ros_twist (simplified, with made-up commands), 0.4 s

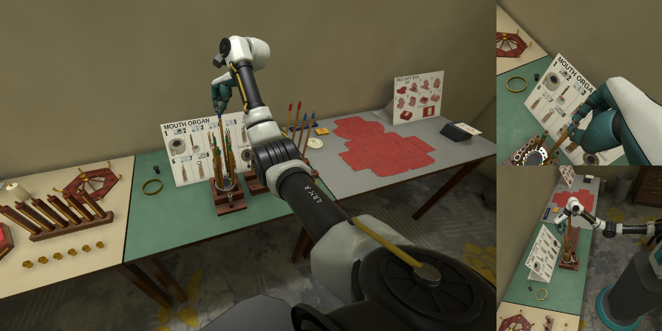R 663 -300 408, -5 26 -96, 98 17 0, 1, tips 15 34 124, 16 55 126, 7 45 63, -10 42 56, -22 42 51. Base. Head -32 44. Camera 63 -48 762, 61 -38 -70, -53 -85 0

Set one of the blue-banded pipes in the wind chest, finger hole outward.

twist: {linear: {x: -0.007, y: 0.014, z: -0.004}, angular: {x: -0.02, y: -0.01, z: 0.05}}
gripper: {position: 0.000}
thumb: {thumb_x: 0.000, thumb_y: 0.000, thumb_z: 0.000}
index: {index_x: 0.000, index_y: 0.000, index_z: 0.000}
middle: {middle_x: 0.000, middle_y: 0.000, middle_z: 0.000}
ring: {ring_x: 0.000, ring_y: 0.000, ring_z: 0.000}
little: {little_x: 0.000, little_y: 0.000, little_z: 0.000}
cmd_vel: {linear: {x: 0.000, y: 0.000}, angular: {z: 0.000}}
head: {pan: 0.00, tilt: 0.00}
